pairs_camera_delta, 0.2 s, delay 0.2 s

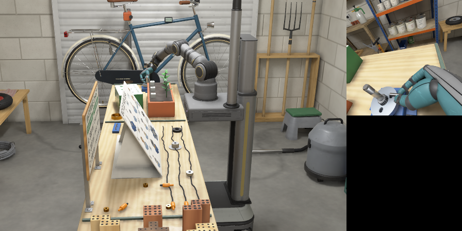R -177 -218 2682, 14 77 -62, -94 30 16, 0, tips 13 32 104, 14 47 105, 6 37 56. Base. Camera 766, 0 -94 -34

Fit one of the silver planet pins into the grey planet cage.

position x=+0 y=-7 z=-1 thumb thumb_x=+0 thumb_y=+5 thumb_z=-1 index index_x=+1 index_y=-4 index_z=-1 middle middle_x=+0 middle_y=+0 middle_z=+0
